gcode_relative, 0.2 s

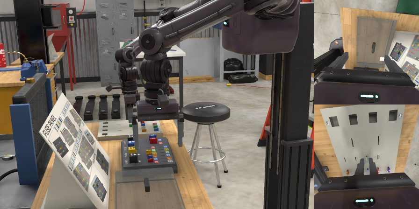R 457 -342 35, 0 0 -100, -12 -99 0, 14. L 476 314 163, 0 0 -100, 99 -12 0, 110. Base. Camera 697 1354 565, -20 -94 -26, -98 22 -3

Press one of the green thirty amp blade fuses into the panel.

T1 G91 G1 X-0.1 Y0.7 Z-0.2
